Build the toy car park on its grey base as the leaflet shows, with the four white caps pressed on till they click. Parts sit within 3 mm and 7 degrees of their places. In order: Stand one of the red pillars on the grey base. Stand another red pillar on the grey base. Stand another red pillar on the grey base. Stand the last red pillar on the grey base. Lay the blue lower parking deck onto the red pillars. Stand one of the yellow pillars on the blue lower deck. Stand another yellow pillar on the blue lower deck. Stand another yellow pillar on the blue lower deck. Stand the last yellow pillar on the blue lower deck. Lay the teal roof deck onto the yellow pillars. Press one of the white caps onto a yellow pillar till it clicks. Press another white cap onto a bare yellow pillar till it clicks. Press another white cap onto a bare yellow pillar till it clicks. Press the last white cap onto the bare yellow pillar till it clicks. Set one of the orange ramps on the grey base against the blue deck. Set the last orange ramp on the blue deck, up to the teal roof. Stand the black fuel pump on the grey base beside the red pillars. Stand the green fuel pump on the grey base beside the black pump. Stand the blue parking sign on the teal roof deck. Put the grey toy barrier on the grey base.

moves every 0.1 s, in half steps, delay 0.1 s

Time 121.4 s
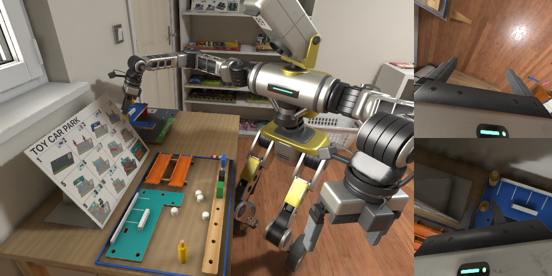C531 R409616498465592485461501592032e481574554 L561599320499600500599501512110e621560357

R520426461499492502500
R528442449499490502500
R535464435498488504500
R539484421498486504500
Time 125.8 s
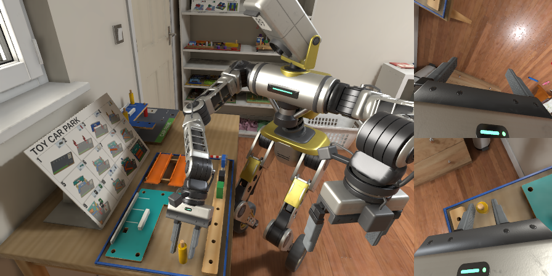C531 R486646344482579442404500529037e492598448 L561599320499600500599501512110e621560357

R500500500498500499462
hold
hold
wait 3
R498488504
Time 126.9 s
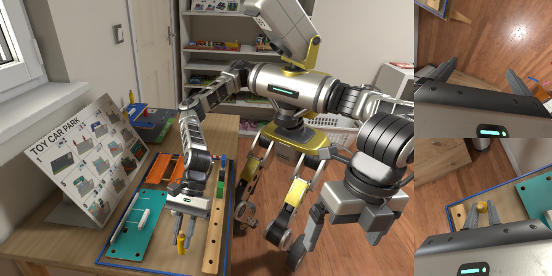C531 R484641351481578441405500530020e484597455 L561599320499600500599501512110e621560357

R461470606501510498500e425492592
R456470619501516498500e430488601
R454472624501520498500
R453472626502522501500
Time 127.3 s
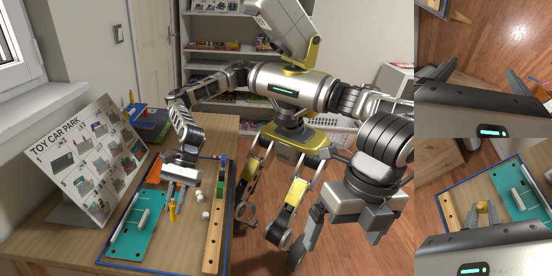C531 R476634376476578443408501540020e470595477 L561599320499600500599501512110e621559357

R452472628502524501500
R452472628501524498500
R450474627501524498500
R449476629503524499500
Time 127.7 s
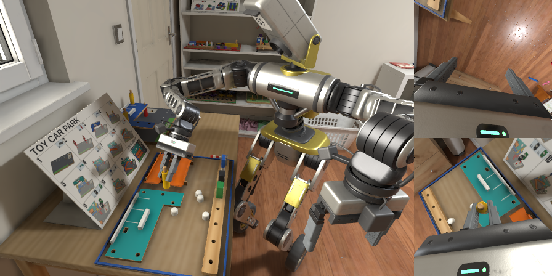C531 R465627406465578448418501557020e464592500 L561599320499600500599501512110e621559357

R451478630503524499500e497468614
R451478630502524501500
R451480630500526500500
R451482630501526498500
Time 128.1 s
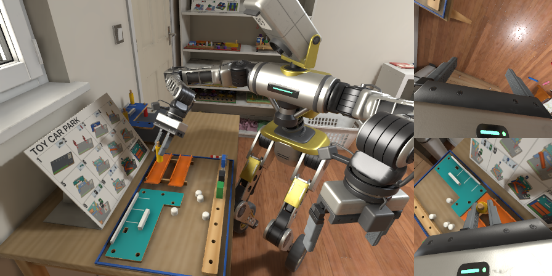C531 R457623430457578455428500569020e466586526 L561599320499600500599501512110e621559357

R451484630501524498500
R453486631503524499500
R453488631502524501500
R451490630500524500500
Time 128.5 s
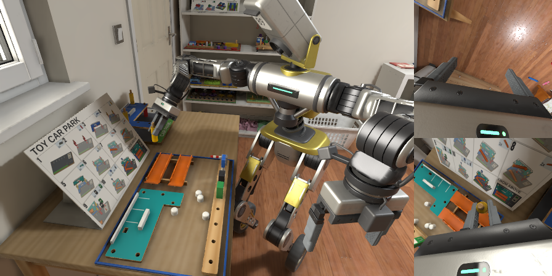C531 R446619462449579464443500582020e478576551 L561599320499600500599501512110e621559357

R450490632500524500500e587452590
R452492632500524500500e590464576
R453494631500524500500e588466562
R453498631501524498500e582470550
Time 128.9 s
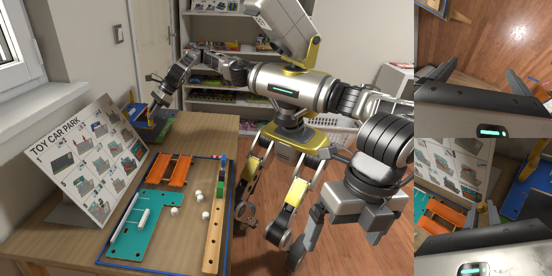C531 R438618487445579472456501590020e497567567 L561599320499600500599501512110e621559357

R452500632503524499500
R452500632502524501500
R454500633502524501500
R453500631500524500500
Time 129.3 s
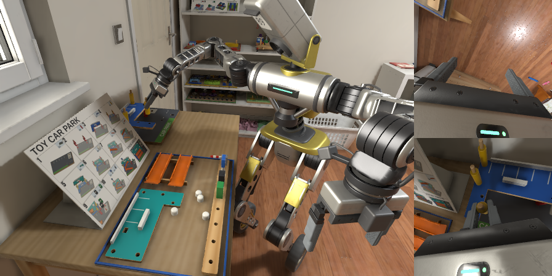C531 R428618515441579483472500596020e512562574 L561599320499600500599501512110e621559357

R454502629500522500500e535496511
R455504625500518500500e525502508
R458504620502514501500e517504506
R465506601502510501500e507506504
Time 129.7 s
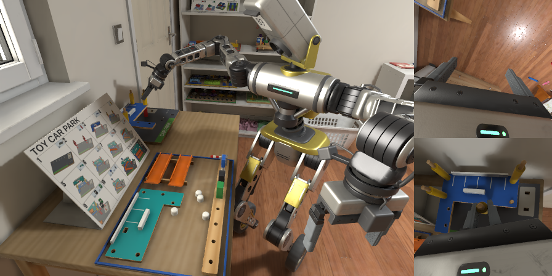C531 R419619542440579491485501599020e518562575 L561599320499600500599501512110e621559357

R472510580e501512503
R481516551
R491518527
R497512510
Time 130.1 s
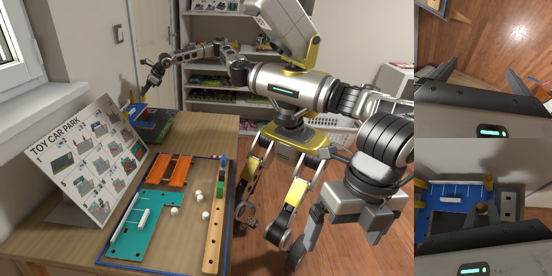C531 R416622554439579492487500599020e518564576 L561599320499600500599501512110e621559357

R499504502
hold
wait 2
R500504500
R500508500
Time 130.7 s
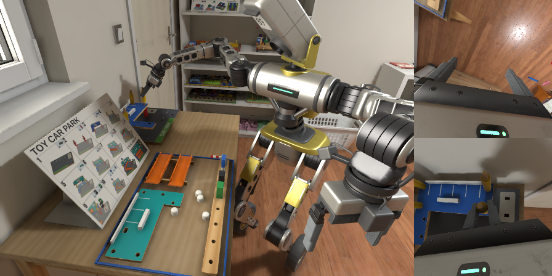C531 R415622555439579492487500599020e518564576 L561599320499600500599501512110e621559357

R500510500
R501510498
R501510498
R500510500
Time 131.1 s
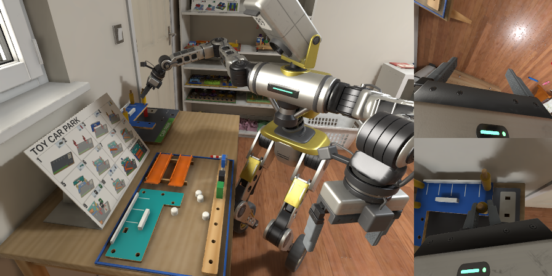C531 R415625555439579492487500599020e517564576 L561599320499600500599501512110e621559357

R500508500
R500508500
R500508500
R500508500
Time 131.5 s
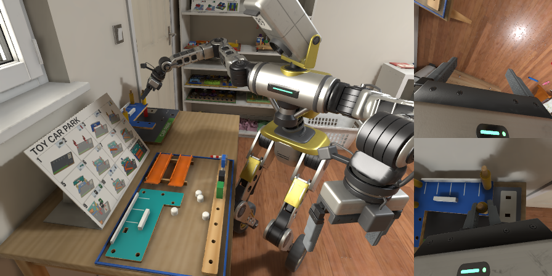C531 R415626554439579492487500599020e517565575 L561599320499600500599501512110e621559357

R500506500
hold
hold
R500502500500500500512
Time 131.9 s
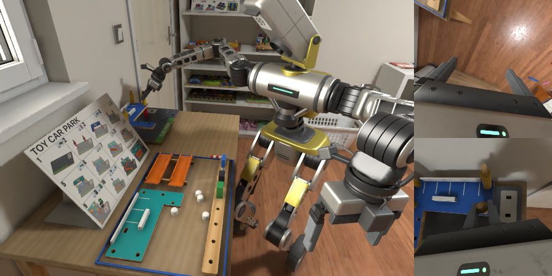C531 R415627554439579492487500599020e517565575 L561599320499600500599501512110e621559357

hold
R499502502
hold
R500490500
